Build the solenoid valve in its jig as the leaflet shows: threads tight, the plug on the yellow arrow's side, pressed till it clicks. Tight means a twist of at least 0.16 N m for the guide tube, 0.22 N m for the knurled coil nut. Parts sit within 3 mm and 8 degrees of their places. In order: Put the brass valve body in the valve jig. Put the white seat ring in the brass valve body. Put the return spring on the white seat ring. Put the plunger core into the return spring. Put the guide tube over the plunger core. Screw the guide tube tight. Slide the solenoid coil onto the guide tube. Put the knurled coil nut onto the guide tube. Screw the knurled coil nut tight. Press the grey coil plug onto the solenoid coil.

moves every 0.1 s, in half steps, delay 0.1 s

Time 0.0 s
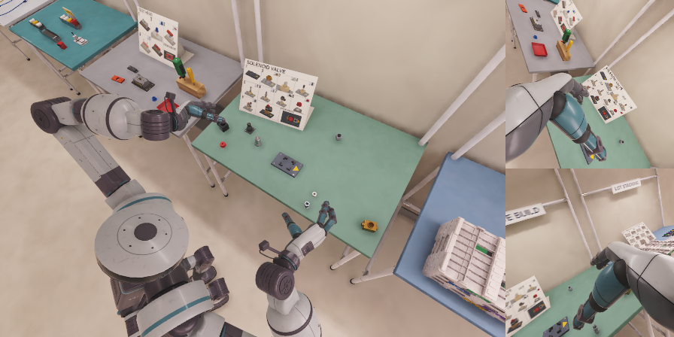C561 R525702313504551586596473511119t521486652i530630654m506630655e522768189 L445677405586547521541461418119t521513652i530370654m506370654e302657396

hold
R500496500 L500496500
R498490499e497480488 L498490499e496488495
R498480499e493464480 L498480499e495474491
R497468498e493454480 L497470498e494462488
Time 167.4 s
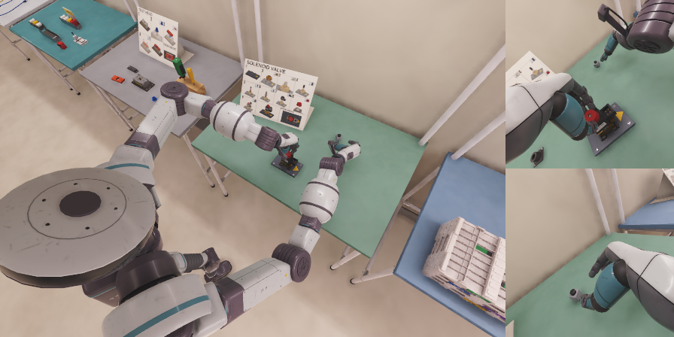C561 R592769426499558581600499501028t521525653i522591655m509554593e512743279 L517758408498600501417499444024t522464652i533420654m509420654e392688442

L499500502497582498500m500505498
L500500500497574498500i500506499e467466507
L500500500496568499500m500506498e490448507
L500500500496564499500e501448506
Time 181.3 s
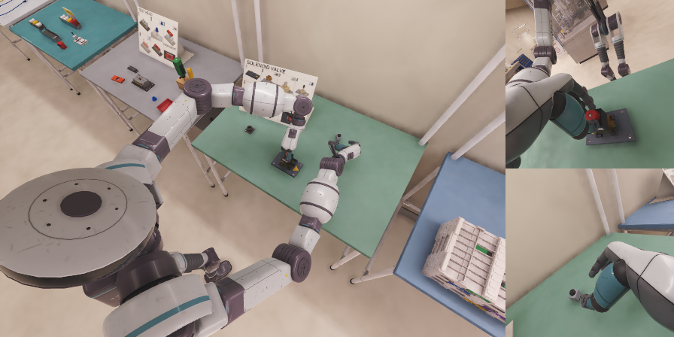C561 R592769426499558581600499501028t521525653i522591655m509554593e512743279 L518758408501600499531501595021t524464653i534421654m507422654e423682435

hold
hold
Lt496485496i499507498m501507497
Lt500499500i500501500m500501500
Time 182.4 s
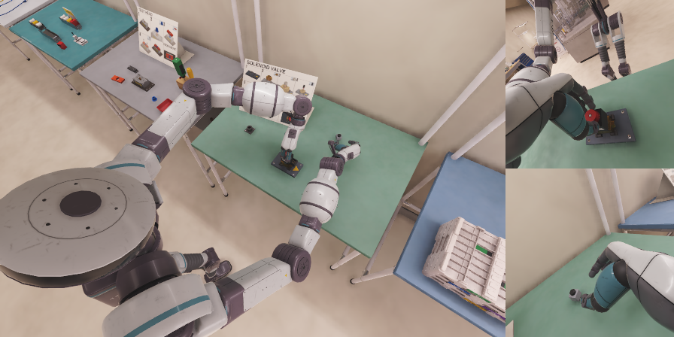C561 R592769426499558581600499501028t521525653i522591655m509554593e512743279 L518758408501600499532501595033t524469653i534415654m508416654e423682435

Lt498503500i500497500
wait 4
Lt499496500i500503500m501503500
Lt499494500i500505500m501505500
Lm500505500
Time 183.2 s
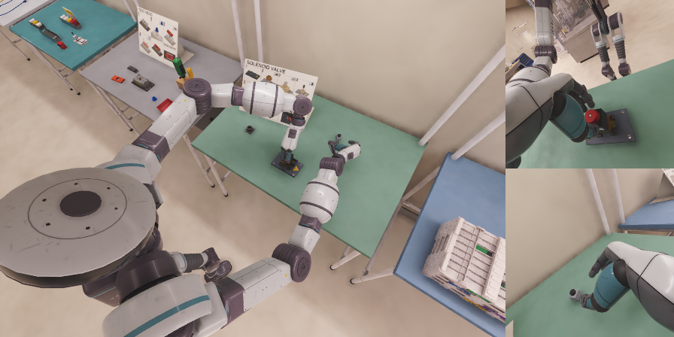C561 R592769426499558581600499501028t521525653i522591655m509554593e512743279 L518758408501600499532501595036t522471653i534414654m509413654e423682435

Lt500495500i500505500m500505500
Lt500496500i500505500m500505500
Lt500496500i500505500m500505500
Lt500502500i500502500m500505500
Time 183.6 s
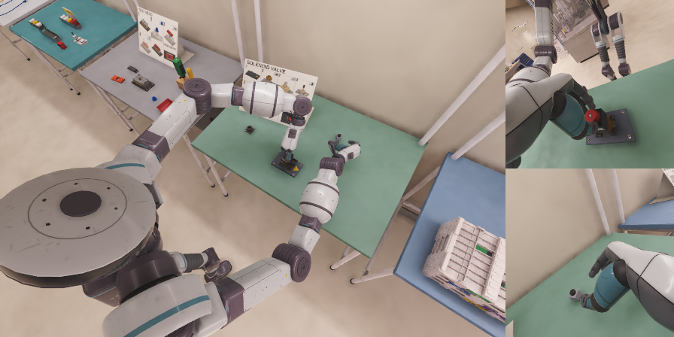C561 R592769426499558581600499501028t521525653i522591655m509554593e512743279 L518758408501600499532501595025t521466653i534419655m509420654e423682435

Lt500499500i499501500m500501500
Lt501489497i499505498m500504498
Lt502477494i498510497m499508496
Lm499509496
Lm499510496
L500500500500504500500i499510497
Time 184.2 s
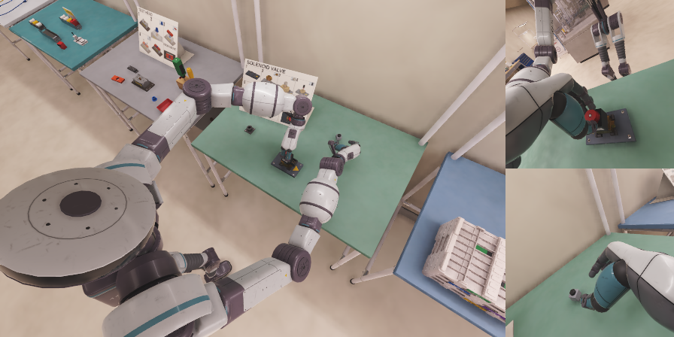C561 R592769426499558581600499501028t521525653i522591655m509554593e512743279 L518758408501600499532501595022t521464653i534421654m509421655e423682435

L497500500502514501500
L497500500502520501500
L498500499502522501500t502477493i498511497m500511496
L497502500502524501500t501474491i498513496m500512495
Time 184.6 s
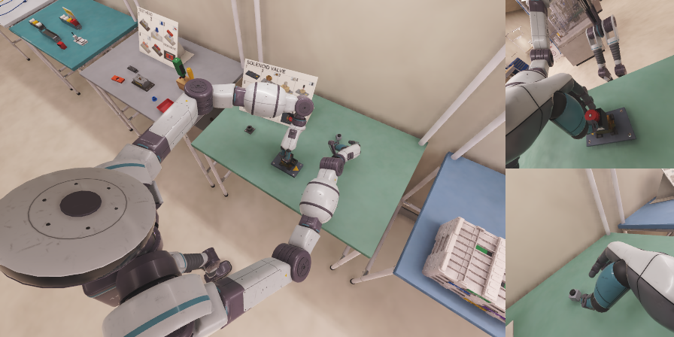C561 R592769426499558581600499501028t521525653i522591655m509554593e512743279 L518758408501600499541501591022t523464653i534421654m508422654e426682433

L496500502502524501500t500471490i498514496m500512495e519492492
L496500502502520501500t498471490
L497502500502516501500
L499500502500500500500t497472490i497515495
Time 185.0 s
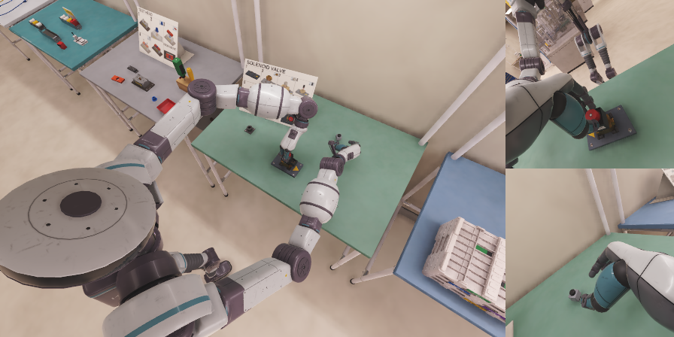C561 R592769426499558581600499501028t521525653i522591655m509554593e512742279 L518758408501600499554500584022t525464653i534420655m508422654e429682432

L499500502
hold
hold
Lt496472490
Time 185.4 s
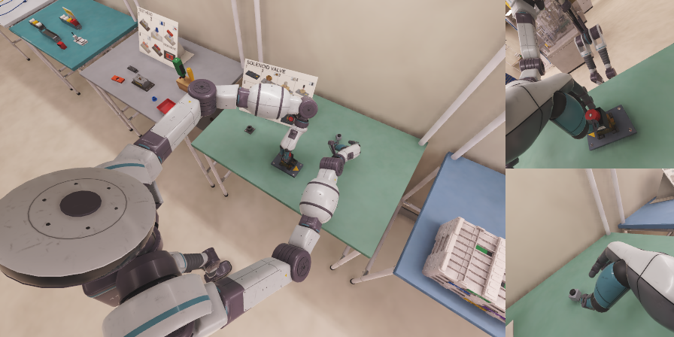C561 R592769426499558581600499501028t521525653i522591655m509554593e512742279 L518758408501600499553501585022t525463653i533420655m508422655e429682432

Lt496474491
Lt498487496i499507498m500506497
Lt501500500i500500501m501500500
Lt500501500i500499500m500499500
hold
Lt500501500i500499499m500499500
Li500499500m500498500
Lt500505500i500495500m500493500
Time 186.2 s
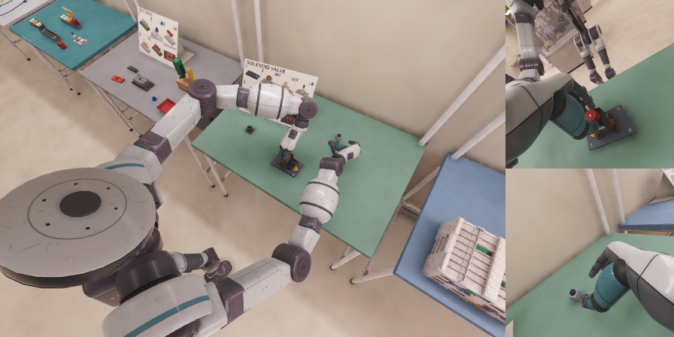C561 R592769426499558581600499501028t521525653i522591655m509554593e512742279 L518758408501600499553500585027t525466653i534418655m508420655e429682432

Lt498507500i500494500m500490500
Lt498505500m501493500
Lt498502500i500498500
Lt498500500m501500500
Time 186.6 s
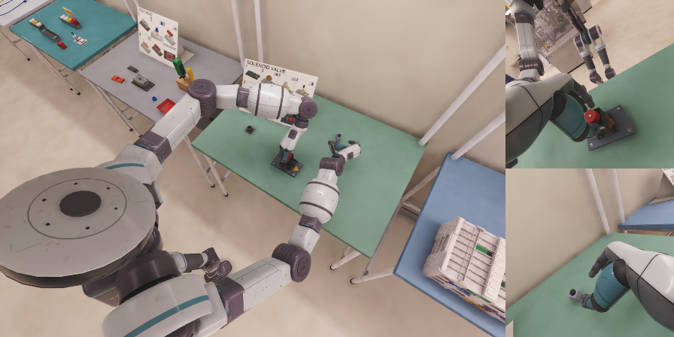C561 R592769426499558581600499501028t521525653i522591655m509554593e512742279 L518758408501600499553500585039t522472653i534412655m509412655e429682432

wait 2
R500508513 L500486500500498500500t500502500i500499500m500499500
R499520527 L500474500500492503500t500504500i500497500m500497500
R498532549e488474554 L498472503501472506500
R496540560e493456568 L492478507503454510500t500502500
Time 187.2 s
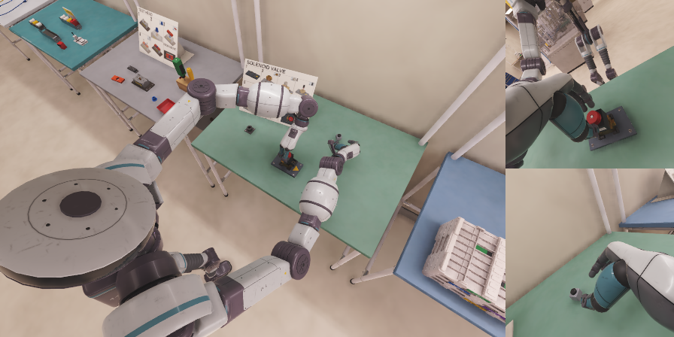C561 R592772430499558581600500502028t521525653i522591655m509554593e510740286 L518754408499600500549501587043t521474653i534410655m509410655e427680433

R497538556e497450566 L485480513504442511500
R499530544e496452558 L478480519503436512500e440484525
R498524532e495460549 L477486517500434513500e439488524
R499516524t500502500i500498500e493464542 L481490515499432514500e439494521
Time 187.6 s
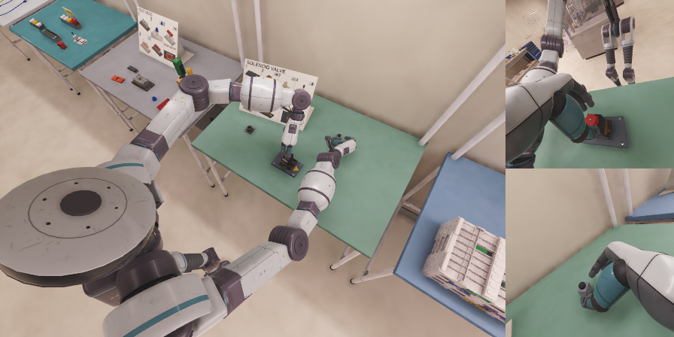C561 R592780441499558581600500502028t521525653i522591655m509554593e509730299 L514750411490599500508501600046t521475653i534409655m509409655e416678438

R500508513t500505500i500495500 L485496513496432515500e438498518
L485498513495434514500e434496517
Rt500504500i500495500 L483500515493434512500e429496516
Rt500503500i500495500 L482498517491432511500e422496516
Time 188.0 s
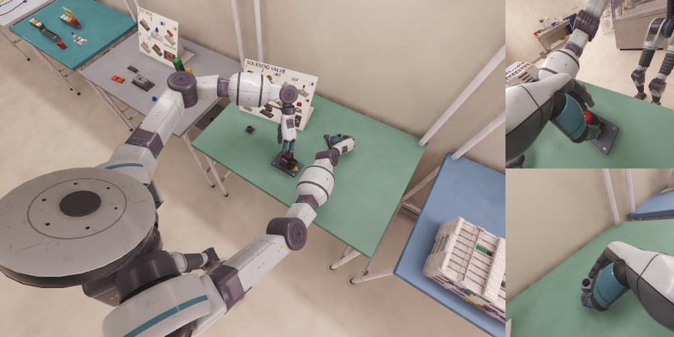C561 R592781443499558581600499501021t521529653i522587655m509554593e509727302 L510749413480598491460501591046t521475653i534409655m509409655e403677441

R500498500t500503500i500495500 L478498519490432510500e418494515
Rt500503500i501495500 L477500520491432508500
Rt500503500i501495500 L475500519490432507500
Rt500503500i501495500 L474500520488434506500
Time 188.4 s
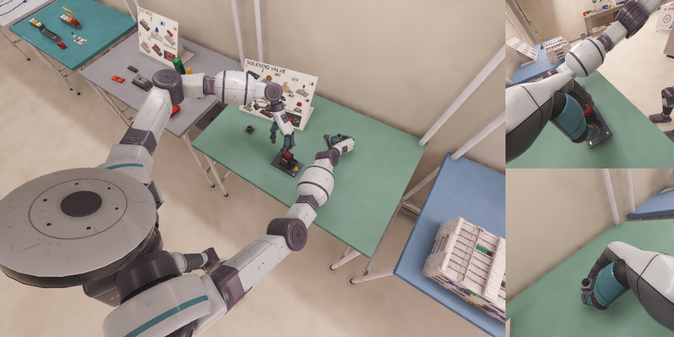C561 R592781443499558581600499501015t521532653i523581655m509554593e509727302 L506748416481595475421500561046t521475653i534409655m509409655e386675444

Rt500504500i500495500 L471502521486434505500e406490501
Rt500499500i500499500 L469502521485432503500e406486498
R500500500t500508498i501491497m500500499 L469502521484432501500e404486494
Rt502518495i503482494m500499496 L467504520486434499500e406488491
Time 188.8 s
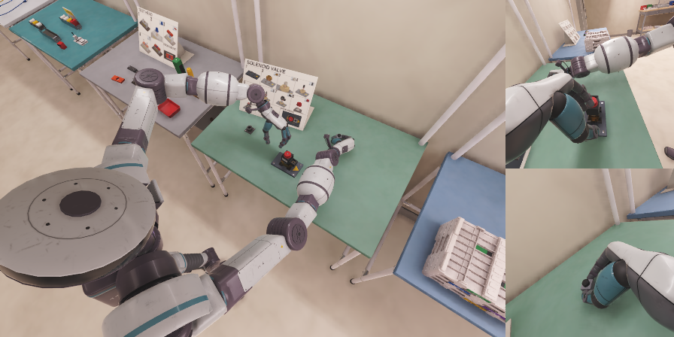C561 R592781443499558581600499501013t521533653i523578655m509554593e509727302 L501748420493591458401500516046t521475653i534409655m509409655e367673443

Rt502526492i504476491 L467500520487436497500
Rm500500496 L467502517487438497500
Ri504476491m500500496 L472504514490446497500
Rt503524493m500500496 L477502510492454494500
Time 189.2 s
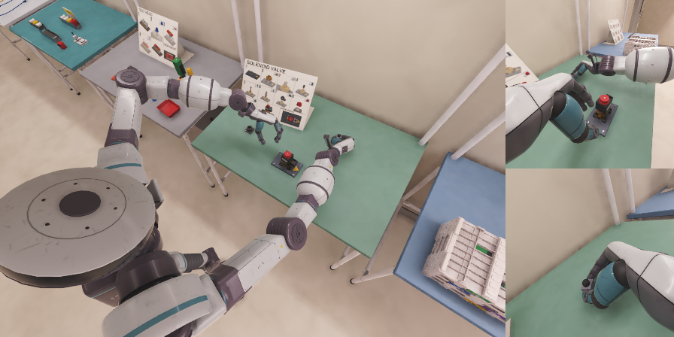C561 R592781443499558581600499501009t520535652i524576654m509554588e509727302 L495749423515586451405500470046t521475653i534409655m509409655e350671441

Rt504524493m500500496 L480502510492458494500
Rm500500496 L478504509494460495500
L480502507494460495500
Rm500500496 L480502507494460495500
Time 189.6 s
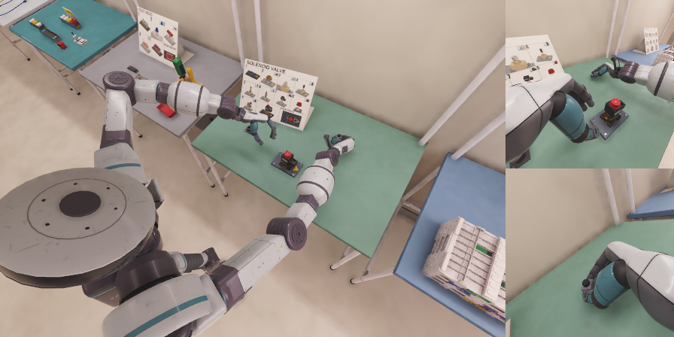C561 R592781443499558581600499501010t520535653i524576654m509554583e509727302 L491749426533582454418501443046t521475653i534409655m509409655e341671438

L480500510494460495500e463514486
L478502509493460492500
Rm500501498 L477504510493454492500
L478500509495452491500
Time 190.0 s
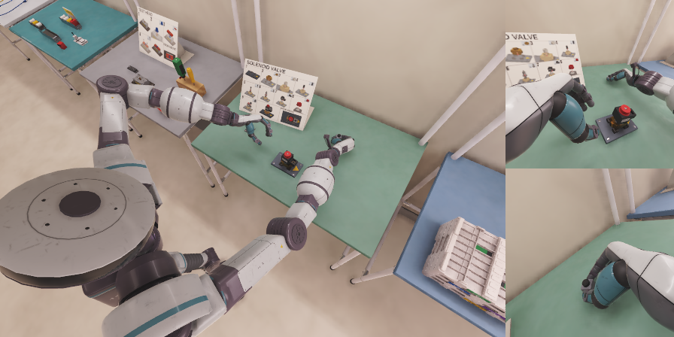C561 R592781443499558581600499501010t521535653i524576654m509554580e509727302 L487750428549578462439500421046t521475653i534409655m509409655e334673435

L475502509496446489500
L473504509496440489500
L473502509497436488500
L473504509498434486500
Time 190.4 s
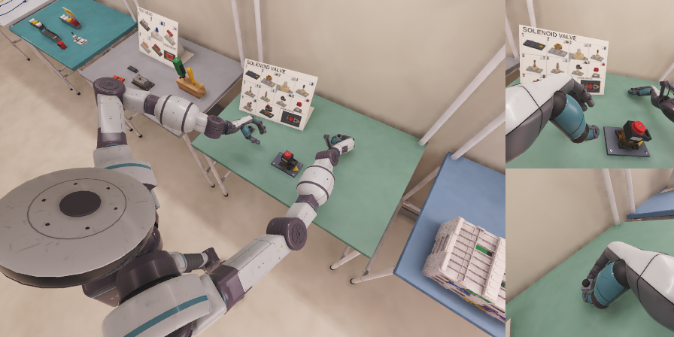C561 R592781443499558581600499501010t521535653i524576654m509555579e509727302 L482749431567572483475500403046t521475653i534409655m509409655e334674435

L475506509500436487500
L480506507501444488500e550542513
L486504505502458491500
L489504501501470496500
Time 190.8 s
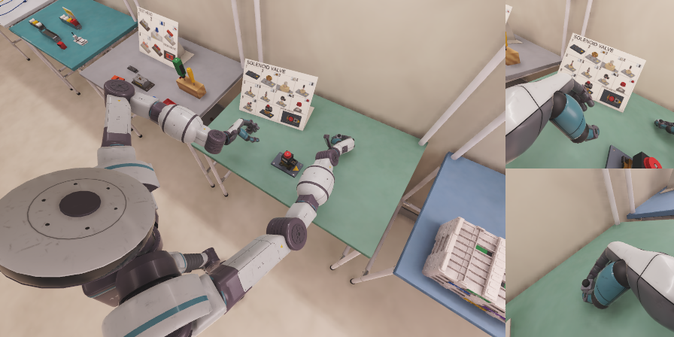C561 R592781443499558581600499501010t521535653i524576654m509555579e509727302 L477749434575565513517500402046t521475653i534409655m509409655e342681437

L494502501501484498500
hold
hold
hold
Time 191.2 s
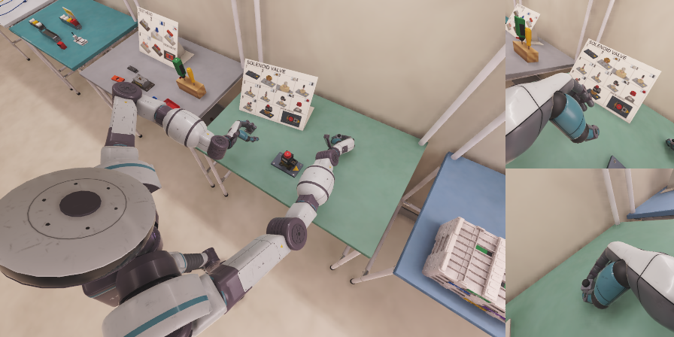C561 R592781443499558581600499501010t521535653i524576654m509555579e509727302 L476750434574564521527500404046t521475653i534409655m509409655e344683438

hold
hold
R500486500500498500500e514496488
R495470496500496500500e529496472
R479452484500492500500t505525493i504477492m500501500e540514438
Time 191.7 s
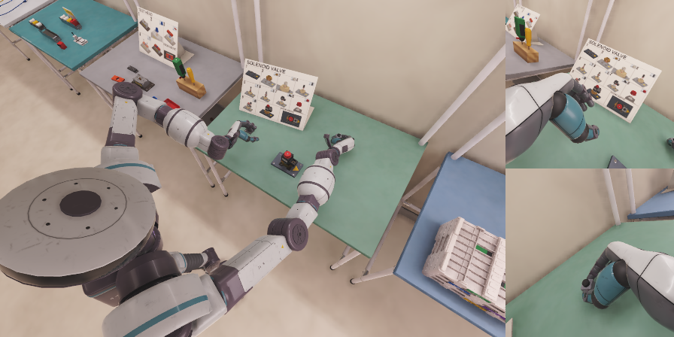C561 R591778443499558581600499502010t521535653i524576654m509555579e511726299 L476750434574564521527500404046t521475653i534409655m509409655e344683438

R459444468502486501500
R438446452502474501500
R424448444500464503500
R415456440500460503500e566482384
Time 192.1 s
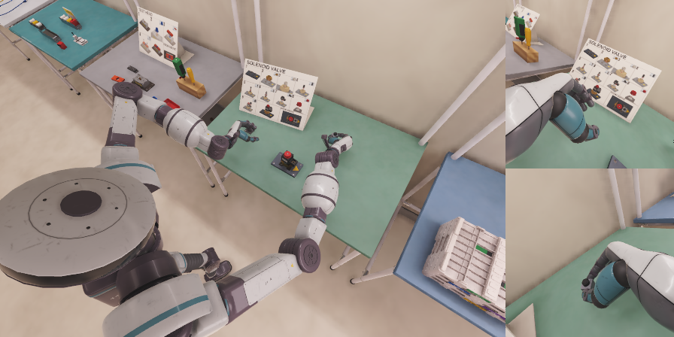C561 R579767434486558580598499518010t522536653i524577655m509556579e522731278 L476750434574564521527500404046t521475653i534409655m509409655e344683438

R412464437500462503500e563472392
R410468436500464503500e554470400
R408472436499466504500e547468410
R409470438500466503500e543458417
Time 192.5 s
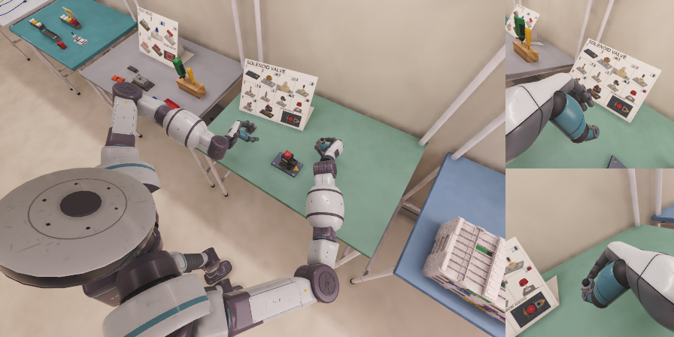C561 R559759421467558574591500541010t522536653i524577655m509556579e532728257 L476750434574564521527500404046t521475653i534409655m509409655e344683438

R410472436499464502500
R412478437498460503500
R412484440499456504500
R420496443500462503500e536430457
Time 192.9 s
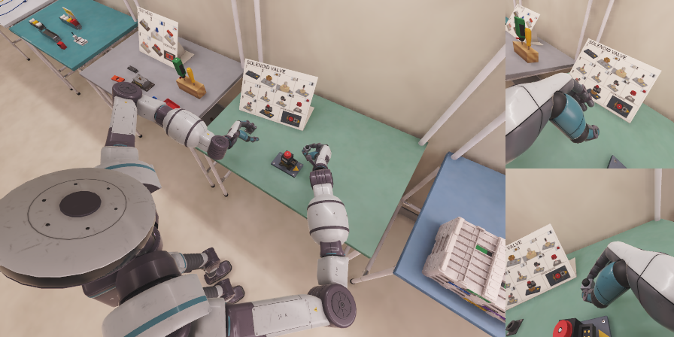C561 R539755408448558563577500563010t522536653i524577655m509556579e540716242 L476750434574564521527500404046t521475653i534409655m509409655e344683438

R432510450500472503500e521454466
R456524469498482503500e511476483
R480526487499488502500e507484500
R494520498e504490505
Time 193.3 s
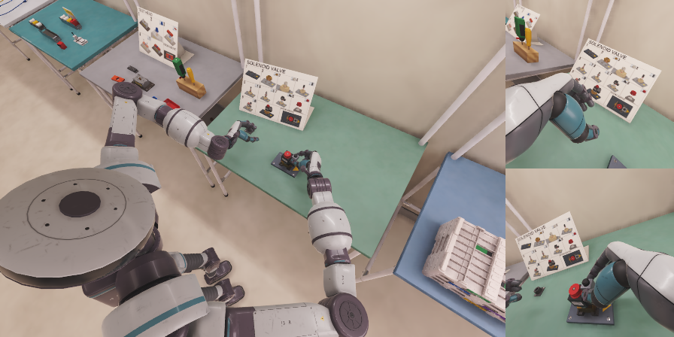C561 R529759400440558555568501573010t522536653i524577655m509556579e543711238 L476750434574564521527500404046t521475653i534409655m509409655e344683438

hold
hold
hold
L500500500
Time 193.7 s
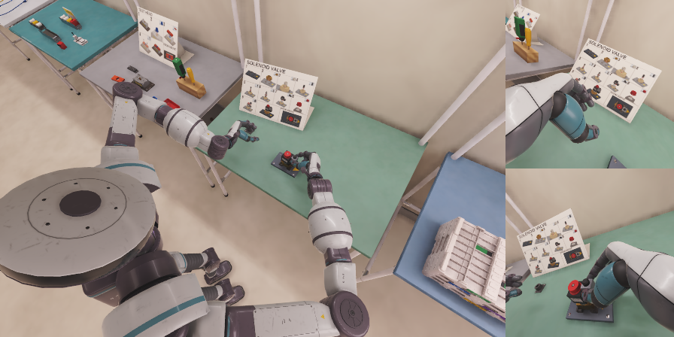C561 R528760400439558554567502574010t522536653i524577655m509556579e543710238 L476750434574564521527500404046t521475653i534409655m509409655e344683438

hold
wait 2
R499500502
R498504503501500498500
R495506504
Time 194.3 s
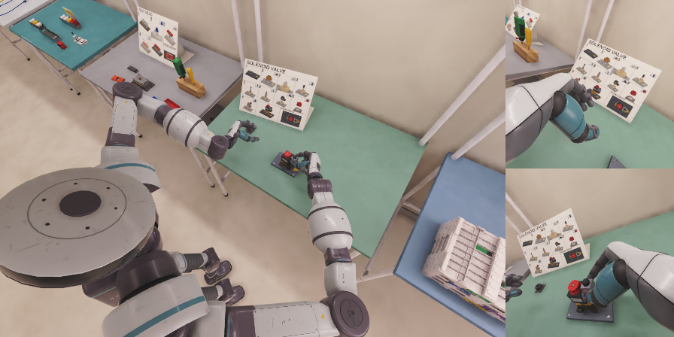C561 R528759400439558554567501574010t522536653i524577655m509556579e543711239 L476750434574564521527500404046t521475653i534409655m509409655e344683438

R496508502501500498500
R498506503
R499508502501500498500
R500506500t503523493i504475491
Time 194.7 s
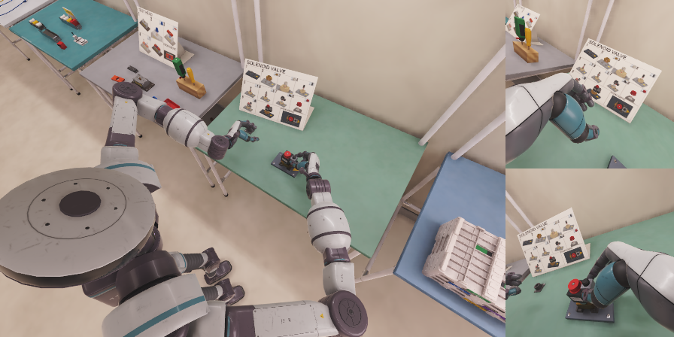C561 R528761401440558554567500574010t522536653i524577655m509556579e542712239 L476750434574564521527500404046t521475653i534409655m509409655e344683438

R500506500
R500504500
R500506500
R500506500
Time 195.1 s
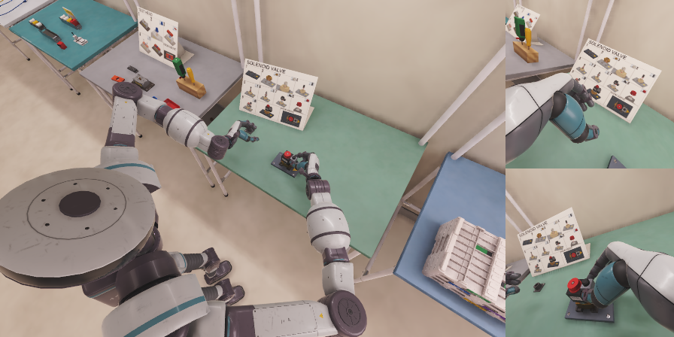C561 R528762401440558555567499574010t522536653i524577655m509556579e542713239 L476750434574564521527500404046t521475653i534409655m509409655e344683438

hold
hold
R500506500
R500512500
R500516500
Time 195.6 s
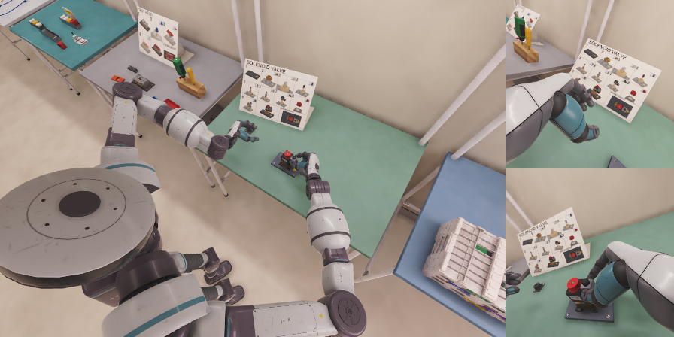C561 R528762401440558555567499574010t523536653i524577655m509556579e542713239 L476750434574564521527500404046t521475653i534409655m509409655e344683438

R499516502
R497516500
R497516500t500524493
R497518500
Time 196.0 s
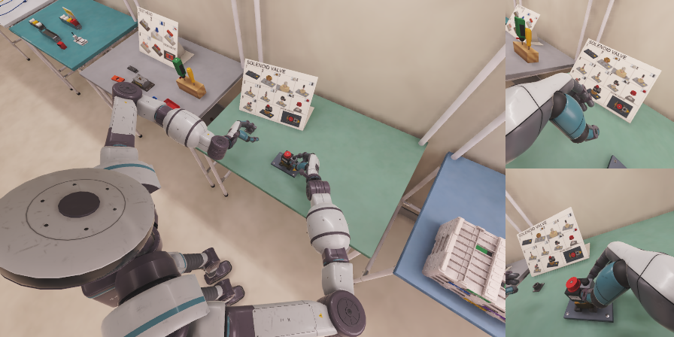C561 R528763401440558555567499574010t524536653i524577655m509556579e542713239 L476750434574564521527500404046t521475653i534409655m509409655e344683438

hold
R499514502
R499516502
R497518500
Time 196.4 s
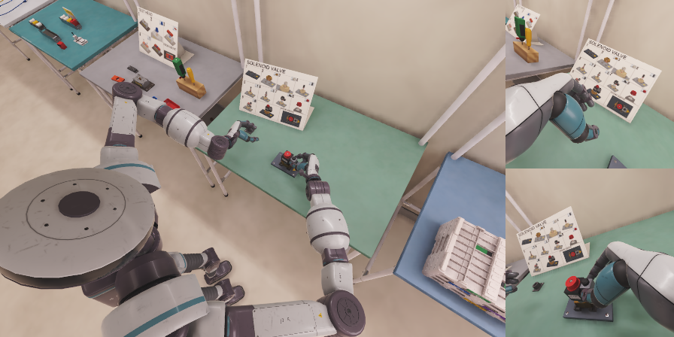C561 R528764401440558555567499574010t523535653i524576655m509556579e542714239 L476750434574564521527500404046t521475653i534409655m509409655e344683438

hold
R499518502t499524492
hold
Rt500524492
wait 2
R500506503497494500500
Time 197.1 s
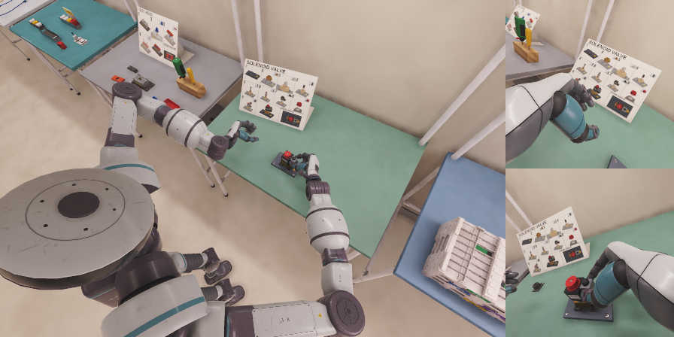C561 R528764401440558555567499574010t523535653i524576655m509556579e542714239 L476750434574564521527500404046t521475653i534409655m509409655e344683438

R504508505497488500500
R507510508497486500500e506478522
R505508506498486499500t501519495i503482494e499496517
R502508504498490499500t500507499i501495499e496506512
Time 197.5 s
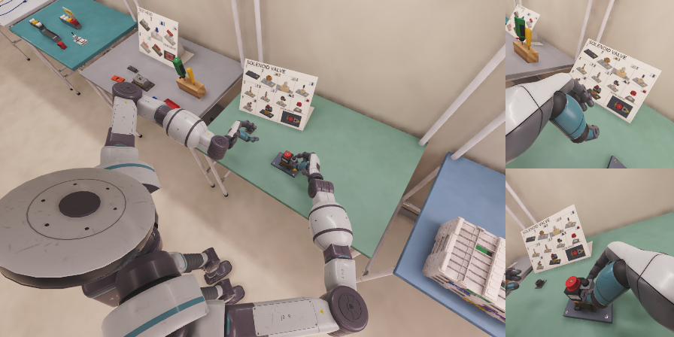C561 R528764402436558550561499579011t523534653i524575654m509556579e543709243 L476749434574564521527500404046t521475653i534409655m509409655e344683438

Rt500501500i500501500e498506506
Rt499500500
R499508502i499502500
Rt499500500
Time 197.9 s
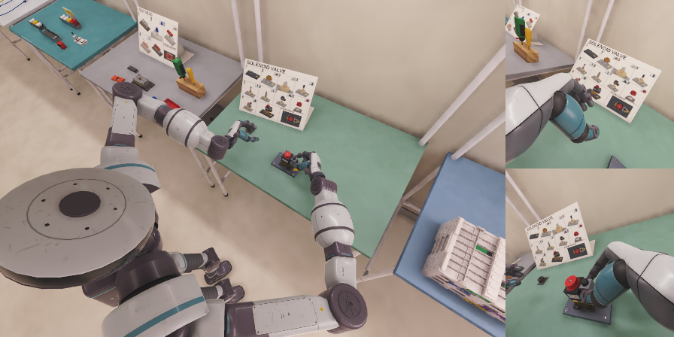C561 R529765402434558548559500581014t524533653i524577655m509556579e543710243 L476750434574564521527500404046t521475653i534409655m509409655e344683438

Rt499498499i499503500
Rt499495499i499508499m500498503
Ri499507500m500498505
Rt499498500m500498509
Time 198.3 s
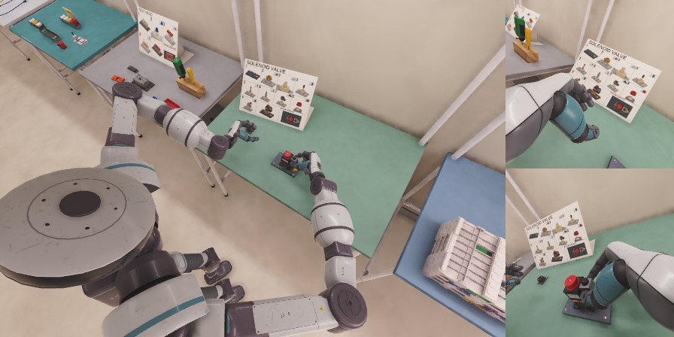C561 R529765402434559548559500581019t523529653i523582654m509555580e543710244 L476749434574564521527500404046t521475653i534409655m509409655e344683438

Rt499501501m500499509
Rt499502501m499500508
Rm499502504
Rm500501502
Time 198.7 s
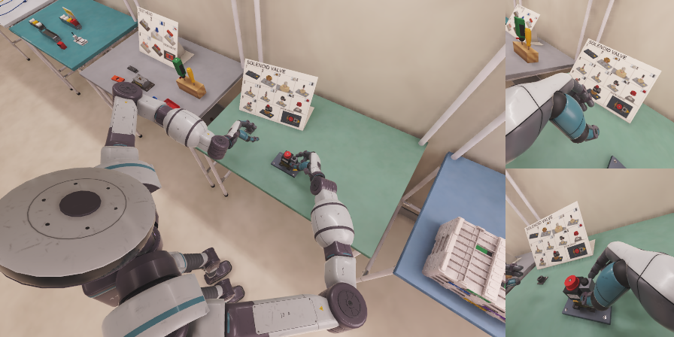C561 R529765402434559548559500581020t522529653i522586655m509553590e543710244 L476750434574564521527500404046t521475653i534409655m509409655e344683438

Rt500501500m500501502
R500500500t500499500i500502500m500500502
R505490496t500495500i499505500
R509478492500502500500t500492500i499508500
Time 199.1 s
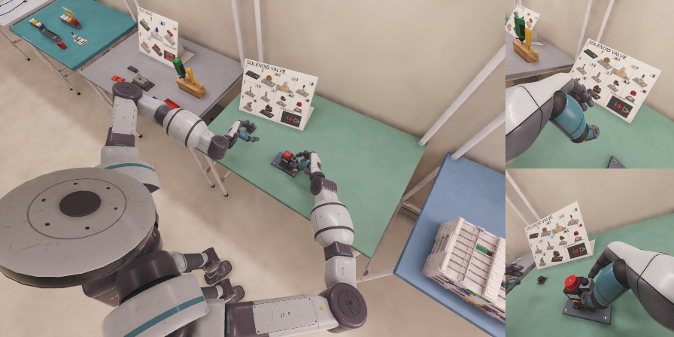C561 R529764402434559548559500581022t521529653i522588655m509554593e543710243 L476750434574564521527500404046t521475653i534409655m509409655e344683438

R513466483498508499500t500490500i499510500
R515458471498512499500t500489500i499511500
R512456464498514499500t500490500i500510500e521434463
R502472461498514499500e507482452
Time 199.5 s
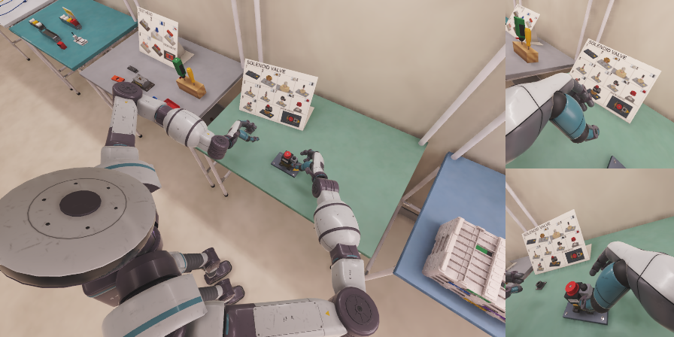C561 R532756397439560552565499576041t521516654i521600655m508554593e548697238 L476750434574564521527500404046t521475653i534409655m509409655e344683438

R498480460498514499500e492530441
R499482459498516499500e486550439
R501478460498516499500e484544442
R497478445497518498500
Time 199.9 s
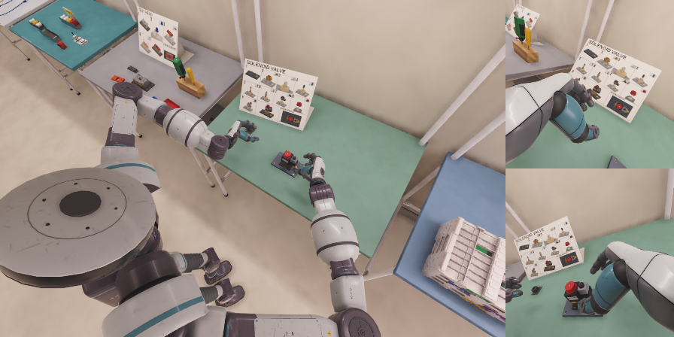C561 R532751388446561558573500568045t521513654i522603655m508554593e545705225 L476750434574564521527500404046t521475653i534409655m509409655e344683438

R492476418497524498500
R489478406497526498500
R490480411497524498500e465544415
R491484433497518498500e472526438
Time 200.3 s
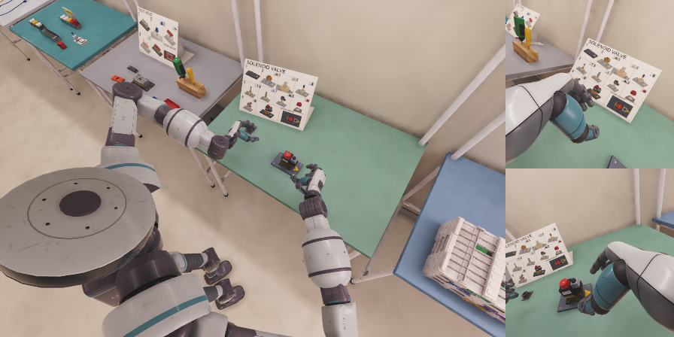C561 R531746370459564566584499554045t521513654i522603655m508554593e538715206 L476749434574564521527500404046t521475653i534409655m509409655e344683438

R493496457497512500500e482512458
R496496479500506500500
hold
R498502499
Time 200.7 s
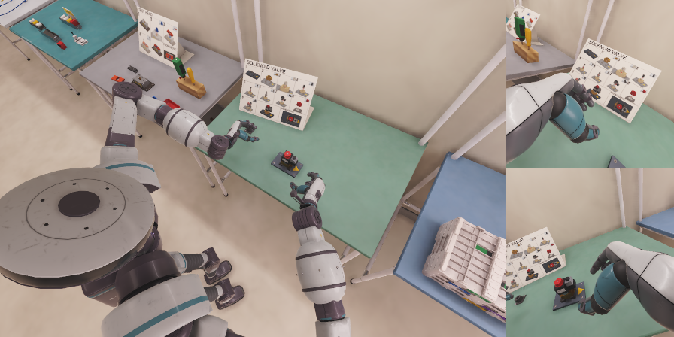C561 R530745364464564568588499548045t521513654i522603655m508554593e535717200 L476750434574564521527500404046t521475653i534409655m509409655e344683438

hold
hold
hold
hold
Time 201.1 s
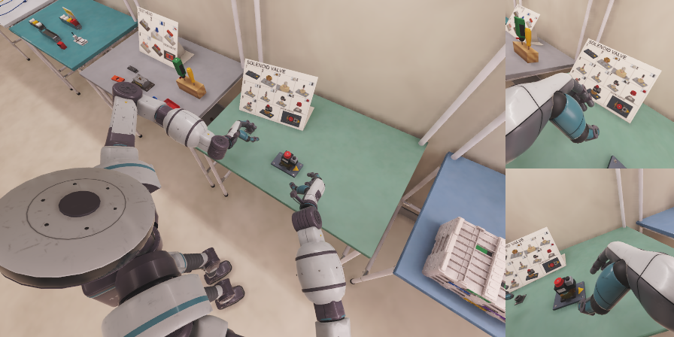C561 R530745364463564567587499548045t521513654i522603655m508554593e535717200 L476750434574564521527500404046t521475653i534409655m509409655e344683438

hold
hold
hold
hold
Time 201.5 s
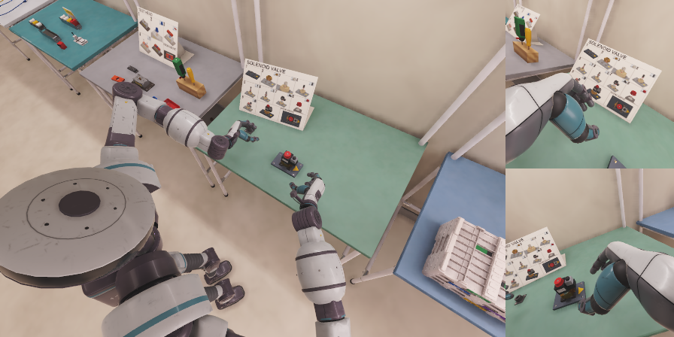C561 R530745364463564567587499549045t521513654i522603655m508554593e535717200 L476750434574564521527500404046t521475653i534409655m509409655e344683438

done
